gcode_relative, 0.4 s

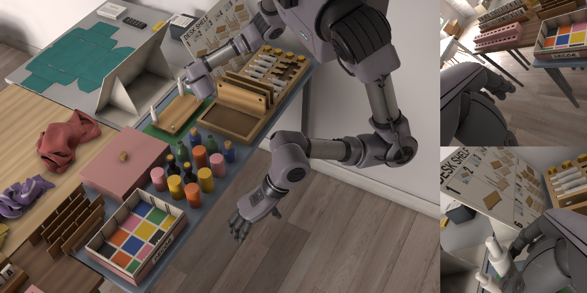R 267 -517 142, 46 -71 -54, -88 -42 -21, 8, tips 15 31 124, 22 63 125, 5 46 62, -12 43 56, -28 40 50. L 333 301 322, -6 7 -100, -99 13 7, 96, tips 15 12 123, 26 -105 124, 5 -106 125, -16 -106 122, -40 -102 103. Base. Camera 564 931 1377, -17 -65 -75, -93 35 -9

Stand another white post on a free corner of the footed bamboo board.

T1 G91 G1 X-14.9 Y11.7 Z-43.3 A2.4 B7.7 C-8.9 S0.0
